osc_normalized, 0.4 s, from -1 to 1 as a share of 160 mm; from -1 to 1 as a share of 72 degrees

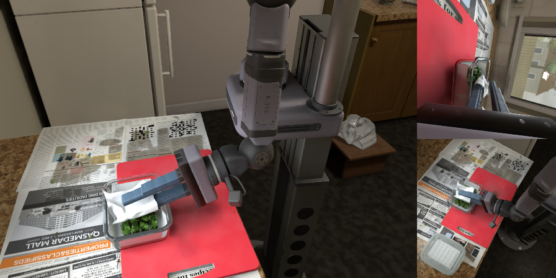R 408 355 71, 95 16 -28, 27 5 96, 22. Camera 303 845 570, -8 -81 -58, -99 11 0

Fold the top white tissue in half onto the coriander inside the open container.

[-0.064, -0.013, 0.021, 0.000, 0.000, 0.000, 0.66]
